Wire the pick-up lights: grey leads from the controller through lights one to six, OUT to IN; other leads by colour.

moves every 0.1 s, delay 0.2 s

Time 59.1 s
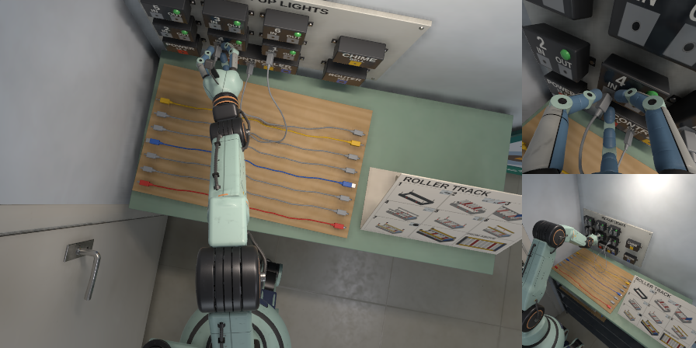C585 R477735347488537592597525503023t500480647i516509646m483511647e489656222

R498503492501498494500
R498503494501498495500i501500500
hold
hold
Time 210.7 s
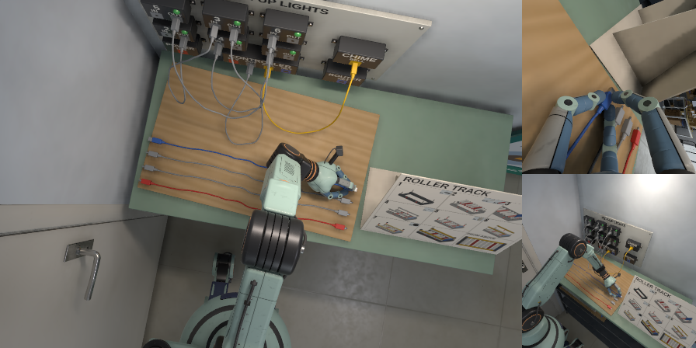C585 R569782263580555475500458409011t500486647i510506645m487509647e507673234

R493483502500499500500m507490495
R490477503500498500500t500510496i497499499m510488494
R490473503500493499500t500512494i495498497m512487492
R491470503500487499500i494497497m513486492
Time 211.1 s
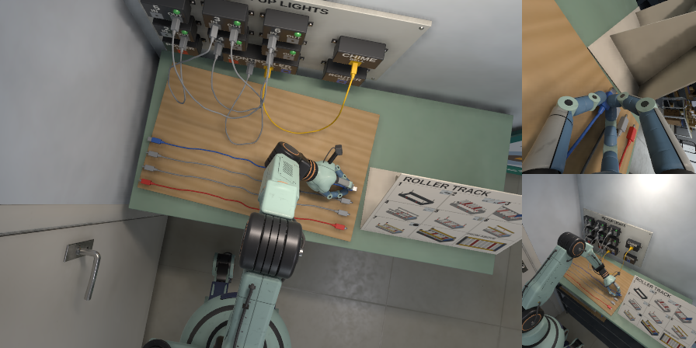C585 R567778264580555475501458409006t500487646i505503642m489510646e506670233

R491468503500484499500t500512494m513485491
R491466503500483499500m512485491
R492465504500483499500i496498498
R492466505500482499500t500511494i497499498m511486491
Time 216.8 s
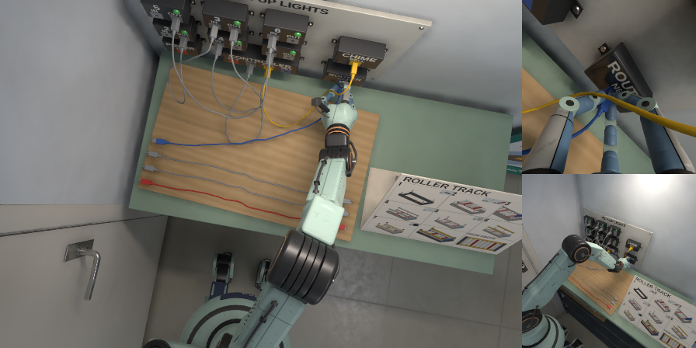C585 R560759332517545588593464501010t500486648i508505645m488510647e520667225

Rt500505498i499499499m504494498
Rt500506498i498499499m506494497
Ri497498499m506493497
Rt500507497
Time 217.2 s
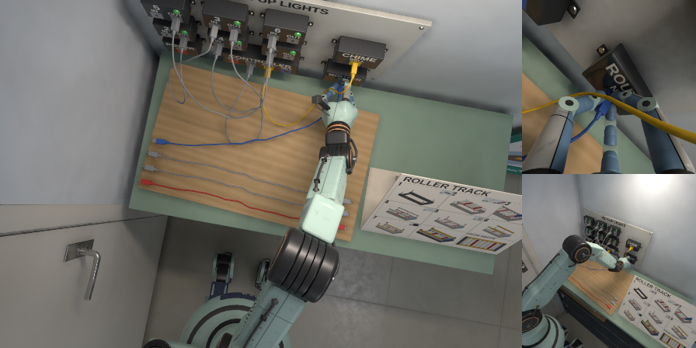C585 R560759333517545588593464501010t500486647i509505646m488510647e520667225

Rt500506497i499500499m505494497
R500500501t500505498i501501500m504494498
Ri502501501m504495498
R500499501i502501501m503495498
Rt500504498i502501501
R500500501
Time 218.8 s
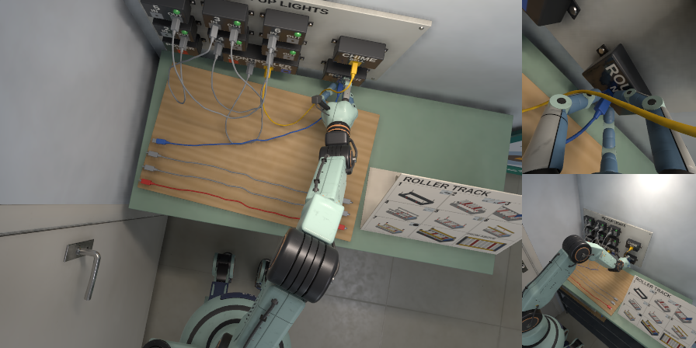C585 R560759333517545588593464501023t500479647i514509645m482510646e520667225

Ri509505504
R500500500i509505504
R499500497499499498500i510505504
R499500494497498497500i509505504
R499500490496497495500
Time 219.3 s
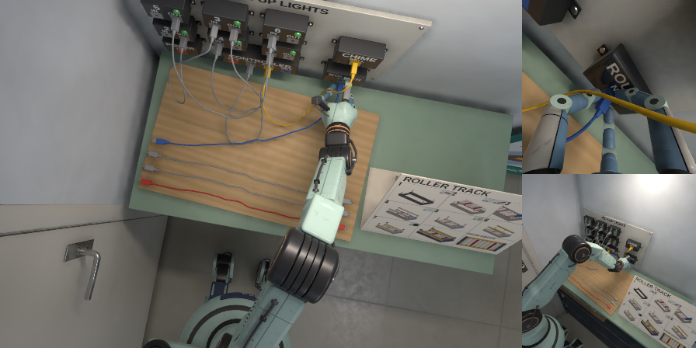C585 R560759332517545588593464501025t500479647i517510645m482510646e520667225

R499501488496497495500
R499502490497498496500i497498499
R499501494498498497500i494496498
R499500498499499499500i494496498
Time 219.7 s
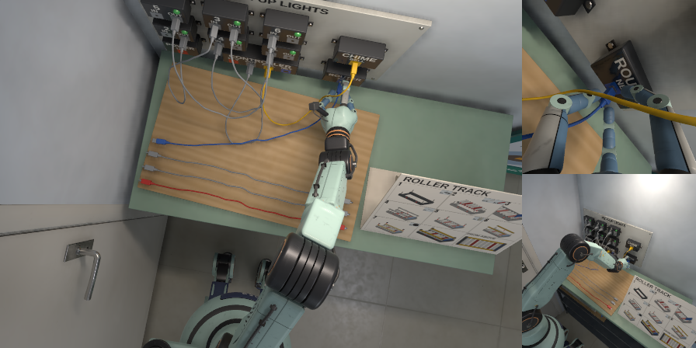C585 R559759328516548586590458506031t500479647i525514649m482510646e519665223

hold
R500500500i498499499
hold
Rt500505500i495497500m504498500
R501502501502500500500
Rt500505500i495498500m504498500
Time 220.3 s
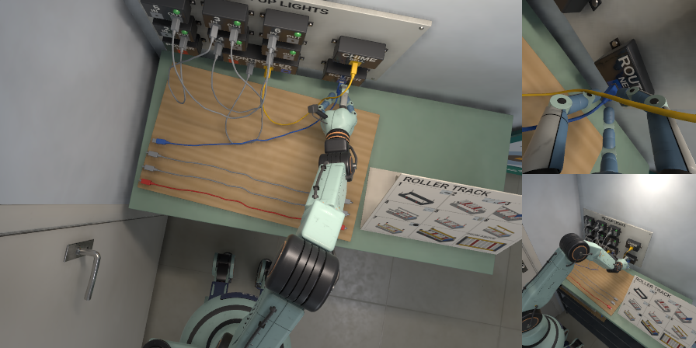C585 R559760327516549585589456508026t500479647i519510647m482510646e519664222

R500502501501501500500t500505500i495497500m504497500
R500500500t500505500i495497500m504497500
R500500500t500499500i495497500m504497500
Rt500498500m505498500
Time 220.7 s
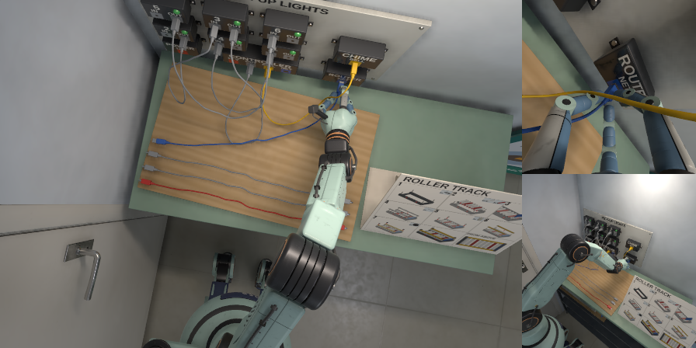C585 R559760327516548586589456508017t500484647i514508647m485509647e519665223

Rt500505498i494497497m505498498
Rt500509497i493496495m506497496
hold
Rm505497497
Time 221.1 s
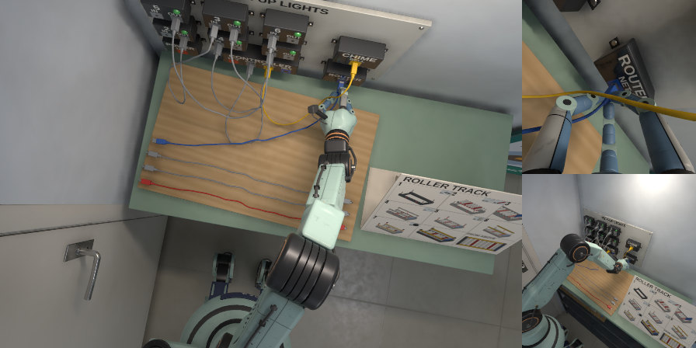C585 R559760327517548586589456507009t500485647i509505647m490506647e519665223

Rt500507497i494496497m506496497
Ri493496496m507496496
Rt500508496i492495495m508495495
R500499501t500509496i491494495m509494495
R500498502t500510495i490494494m510494494
R500499503t500511495i489493493m511493493
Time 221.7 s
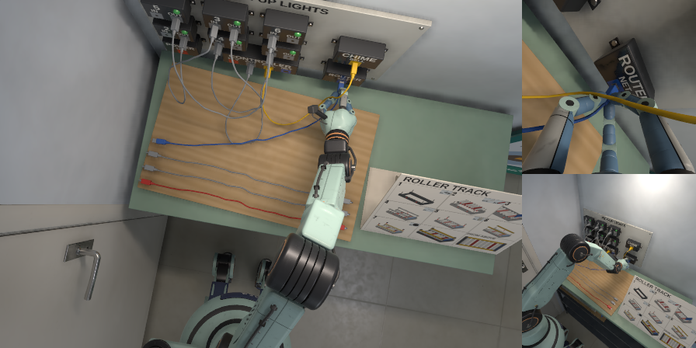C585 R559760327517548586589456507005t500488646i508505645m490506646e519665223

R500499504t500511494i488493492m513493492
R501500505t500512494i487492492m514492491
R501500507
R501500508t500514493i486491491m516491490
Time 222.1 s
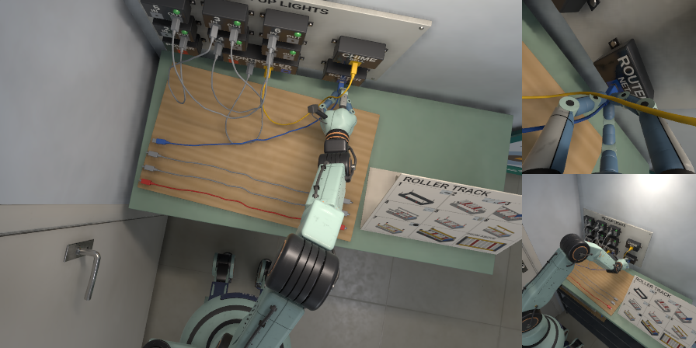C585 R559760327517548586589456507005t500488646i507505645m490505646e519665223

R501500509i485491490m517491489
R502501509t500515492i484490489m518490488
R502500508t500516491i483490488m519489487
R501500509
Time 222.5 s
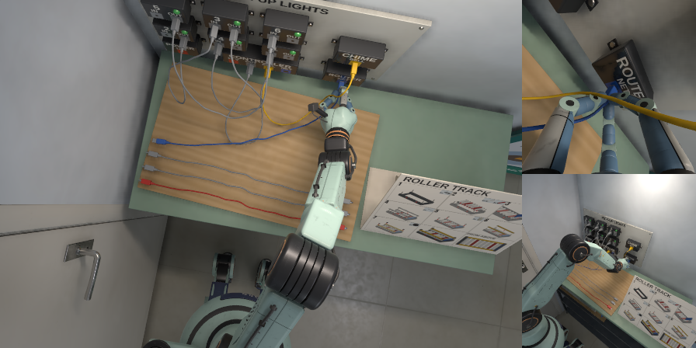C585 R559760328517548586589456507004t500488646i507504645m490505646e519665224

R501500510
Rt500517491i483489487m521489486
hold
hold
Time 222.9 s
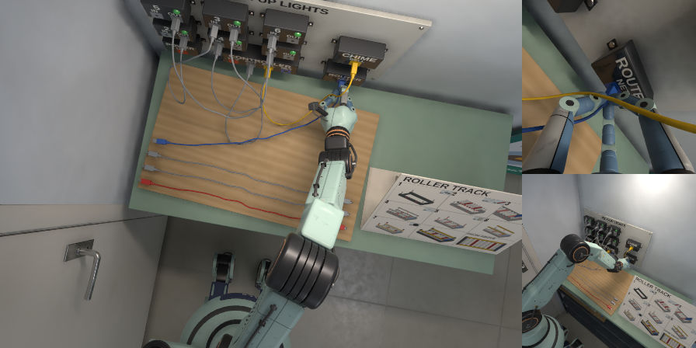C585 R559760329517548586589456507004t500489646i506504645m489505646e519666224

R501500504
R500500499
R500500498
hold
hold
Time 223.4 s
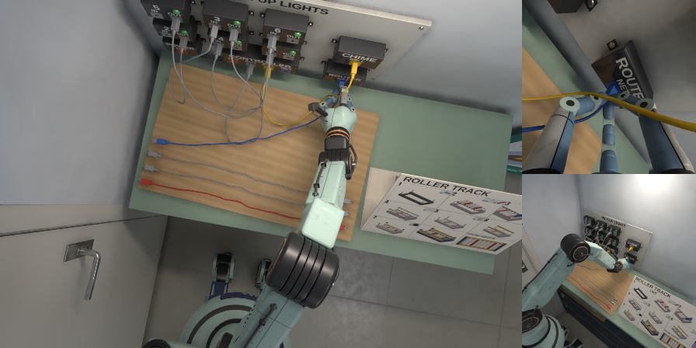C585 R559760329517548586589456507003t500489646i506504644m489506647e519665223

hold
hold
hold
R501501499
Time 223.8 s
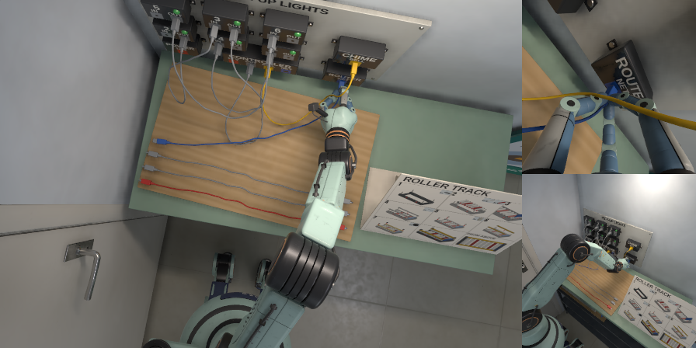C585 R559760328517547586589456507003t500490646i505504644m489506647e519665223

hold
hold
hold
R499501500
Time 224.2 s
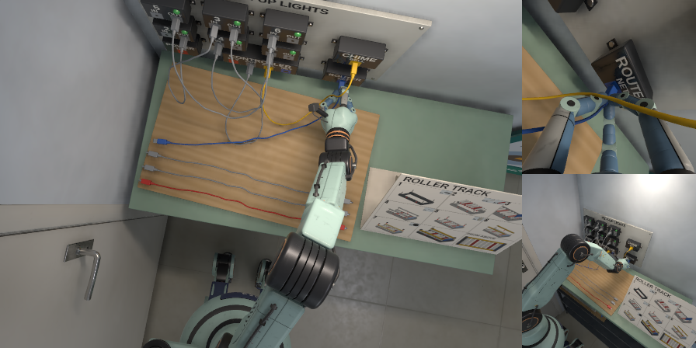C585 R559760328517547587589456507003t500490646i506504644m490506647e520665223

hold
R499501501
R500501503t500513493i485491490m519489487
R501502506t500509496i491494495m513492492
R501502507t500504498i496497499m507495496
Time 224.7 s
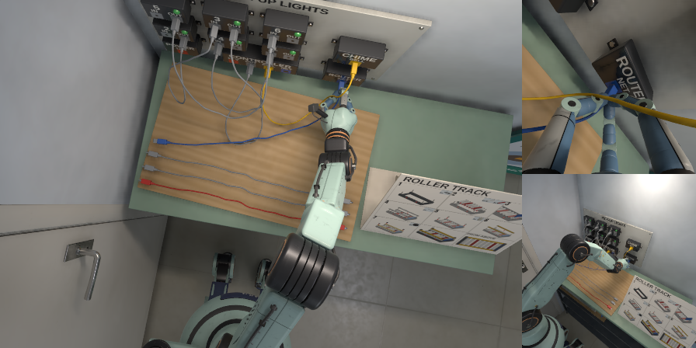C585 R559760328517547586589456507000t500492645i504503643m491506646e519665223

R501502509t500503499i499499500m505497497
R501502510
hold
hold
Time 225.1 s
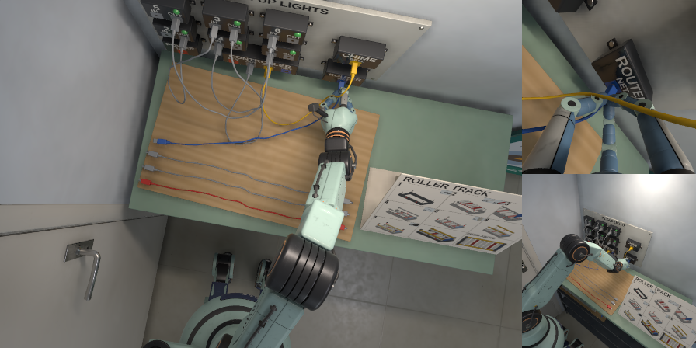C585 R559760328517548586589456507000t500491646i504503644m491505646e519665223

R500502505
R500502501
R500502500
hold
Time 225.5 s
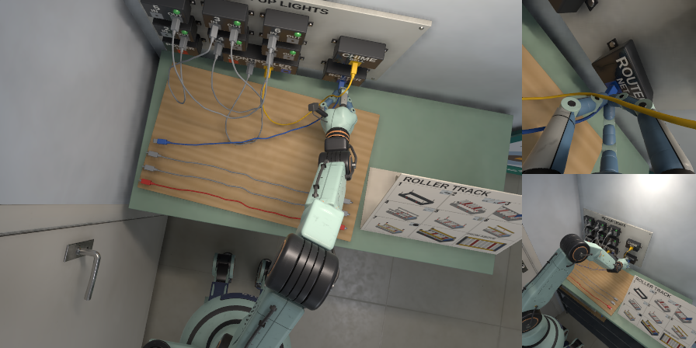C585 R559760328517548586589456507001t500491646i504503644m491506645e519665223

hold
R500502503
R500502505
R501502507
R501502508
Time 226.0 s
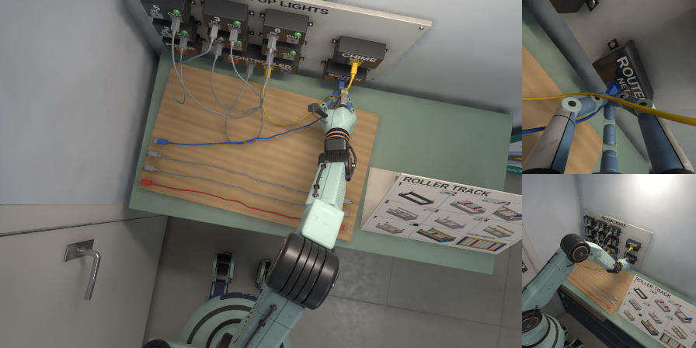C585 R559760328517548586589456507001t500491646i504504644m491506645e519665223

R501502510
R501503511
R501503512
R501503513
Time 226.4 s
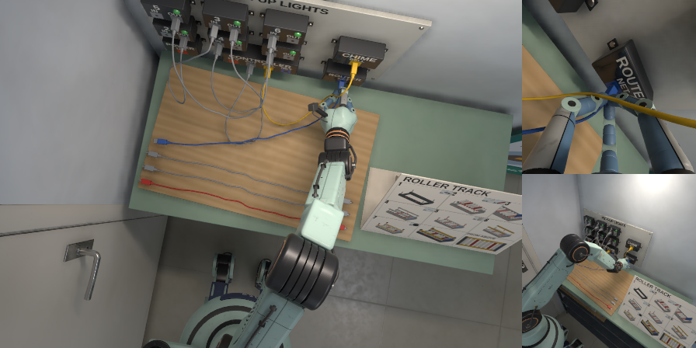C585 R559760328517548586589456507001t500491646i504503644m490506645e519665224

hold
hold
R502502512502499504500
R502502512502499506500
hold
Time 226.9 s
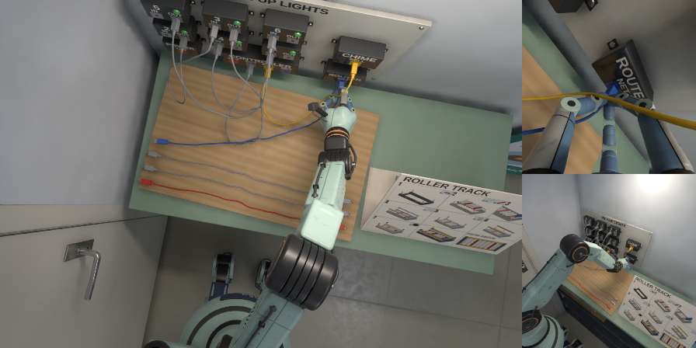C585 R559760328517548586590456507001t500490646i504503644m490506645e519665224

R501503512501500498500
hold
hold
hold
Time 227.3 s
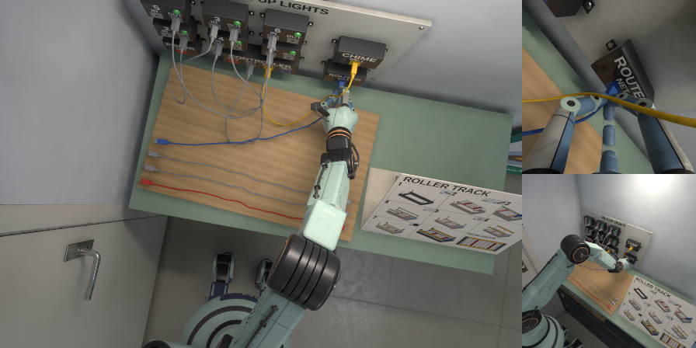C585 R559760328515549586591459507002t500490646i504503644m490506645e520666224

R502502513
hold
hold
R502502512
R501502506
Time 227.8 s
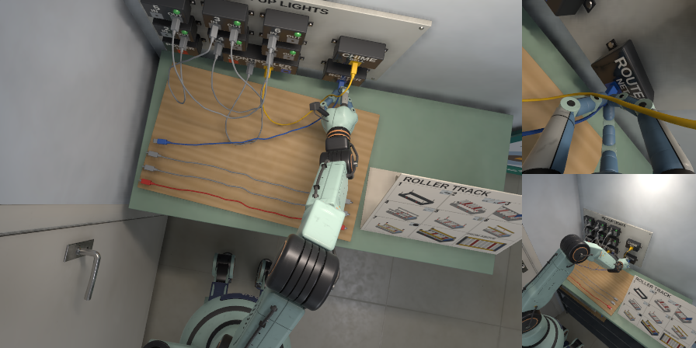C585 R559760328515549586591459507002t500490646i504503644m490506645e520666224

R501501500
R501501500
hold
R500501501
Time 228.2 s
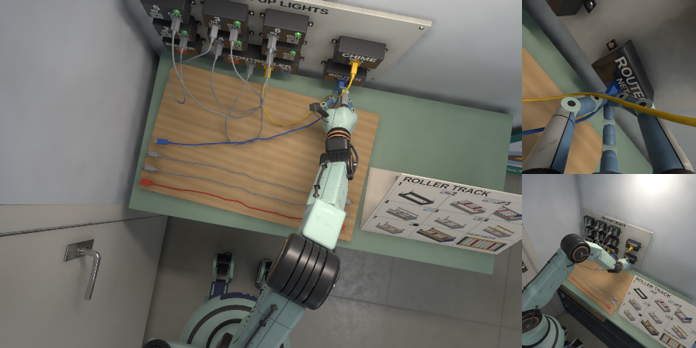C585 R559760328515548586591459507001t500490646i504503644m491506645e520665223

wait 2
R501501500t500501499i501500500m502498499
R500501499t500494500i508504501m496502500
R500499496t500489500i513507502m491504501
R499496493t500489500i512507502m490505501
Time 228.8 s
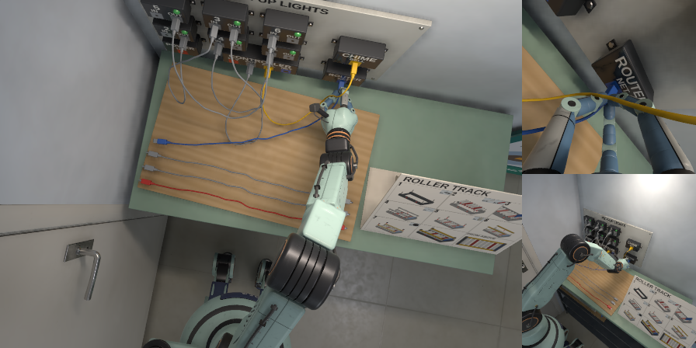C585 R559760328515548587591459507001t500490646i505503644m491506645e520665223

R497492487t500493501
R496491480m497502501
R495490474
R494490469500499500500t500501500
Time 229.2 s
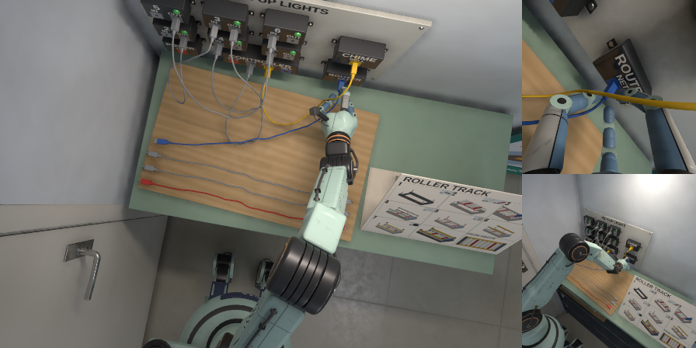C585 R559758324515548587591459507024t500479646i517510646m483510646e519662221

R493490465500494500500
R490491462499489500500
R488491457499486500500
R486490453499485500500
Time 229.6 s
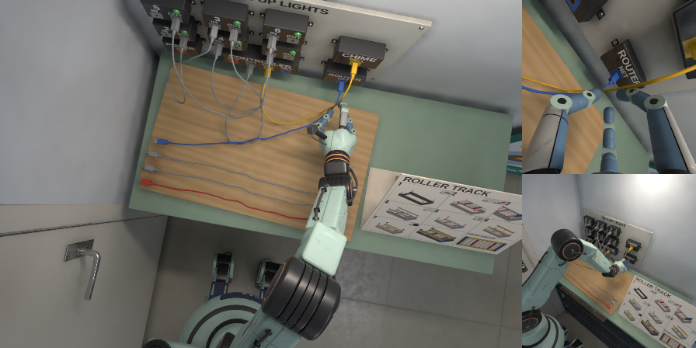C585 R556754311512547587590458510026t500479647i518510646m482511647e518655213

R481491454499483500500
R475492457499481500500
R467496466498480499500
R461499475498480499500
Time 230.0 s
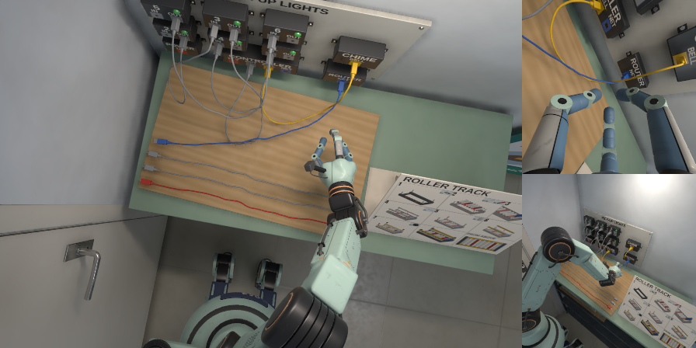C585 R549750292493548587586458530025t500479647i518510646m482511647e518647202

R455503486499481500500
R450505495499481500500
R448507502499482500500
R448508506499483500500
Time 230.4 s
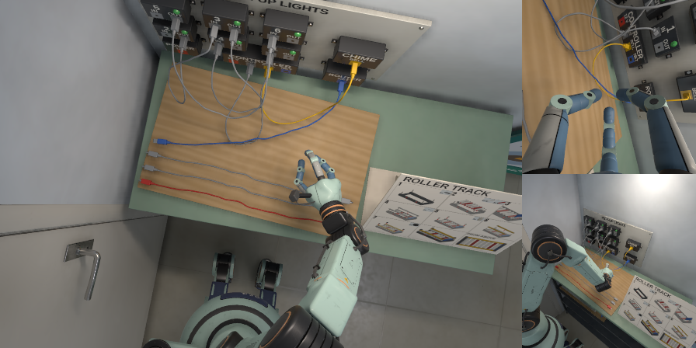C585 R532749280470550581574458553025t500479647i518510646m482511647e515644197

R448508507499483500500
R448508507499484499500
R448508507500484499500
R449507507500484500500
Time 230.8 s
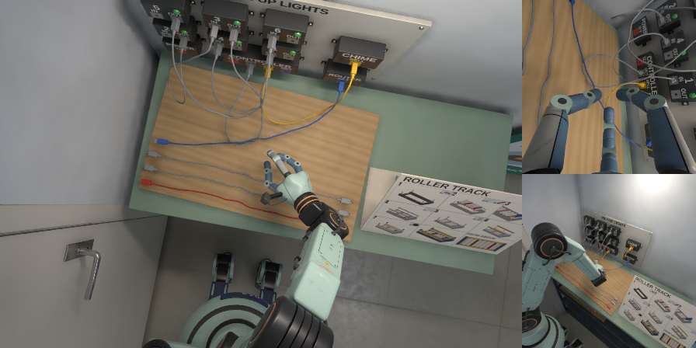C585 R511751281453551572560458568025t500479647i518510646m482511647e511645201

R449507507500484500500
R448508507500484499500
R448508508500484499500
R449508507499484500500
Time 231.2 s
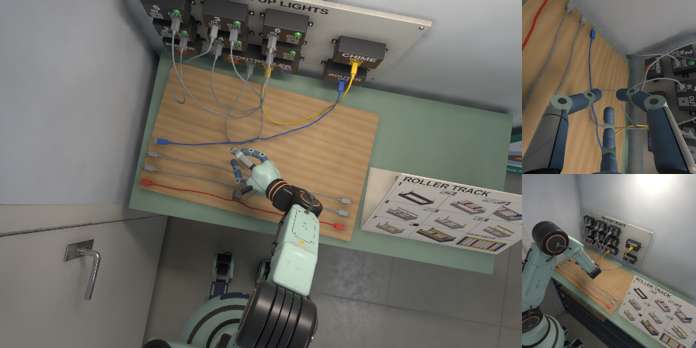C585 R485755283436552557539458582025t500479647i518510646m482511647e506647208

R449508508499484500500
R449510509500484499500
R452516512500483499500
R458522516500483500500
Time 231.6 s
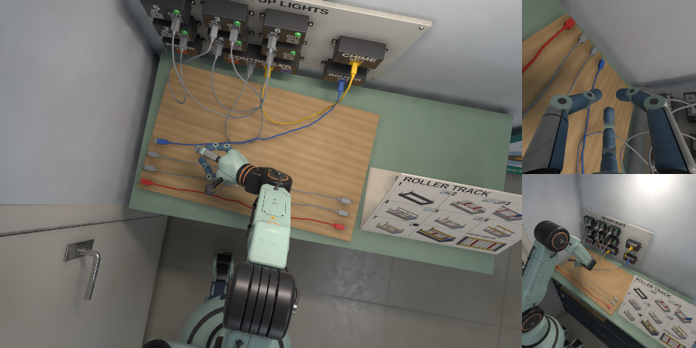C585 R462759286425553539517459589025t500479647i518510646m482511647e500652216

R467526518500485500500
R477527518501487500500
R486524515501490500500
R492519512500493499500
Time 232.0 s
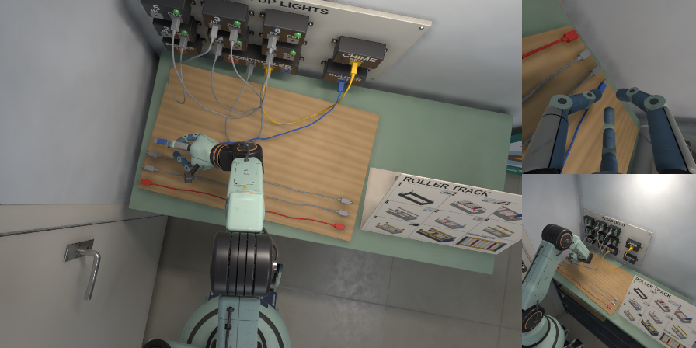C585 R443768292418554519494459591025t500479647i518510646m482511647e493663228

R496510506
hold
hold
R500500500
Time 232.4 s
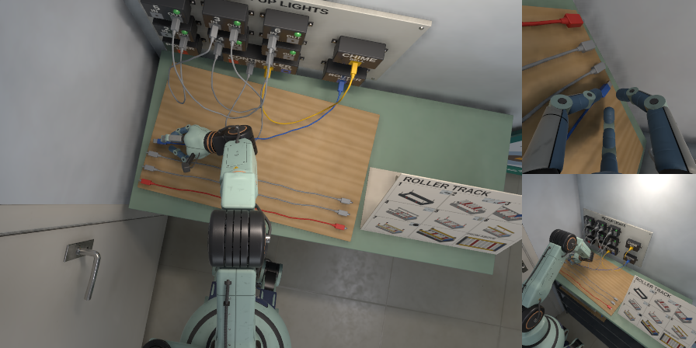C585 R439776296417555510483459589025t500479647i518510646m482511647e491673236

hold
R500500501
R500499501
hold
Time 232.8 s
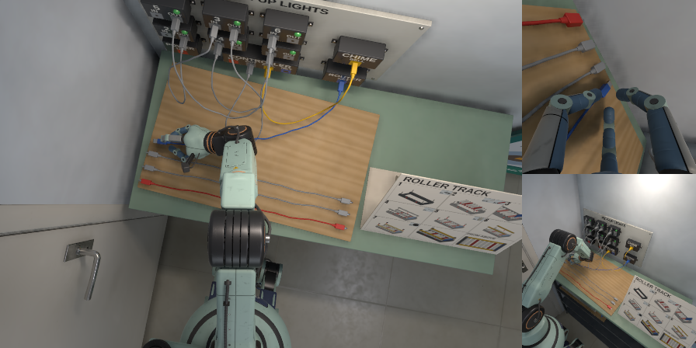C585 R439776296417555510483459589025t500479647i518510646m482511647e491673236

hold
hold
R492504501500499501500
R485509502
R484512503
